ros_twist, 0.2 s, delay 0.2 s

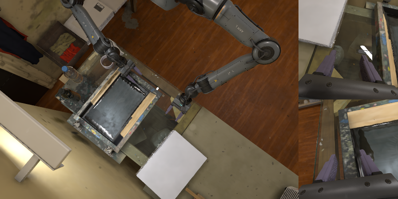R 386 137 804, 0 74 -67, 100 0 0, 56. L 450 460 857, 72 0 -69, 0 -100 0, 60. Base. Camera 603 404 1967, -13 -10 -99, -61 80 0

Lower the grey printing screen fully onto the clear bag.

right_twist: {linear: {x: -0.105, y: -0.082, z: 0.164}, angular: {x: 0.00, y: 0.00, z: 0.00}}
right_gripper: {position: 0.056}
left_twist: {linear: {x: 0.000, y: 0.000, z: 0.000}, angular: {x: 0.00, y: 0.00, z: 0.00}}
left_gripper: {position: 0.060}
cmd_vel: {linear: {x: 0.000, y: 0.000}, angular: {z: 0.00}}
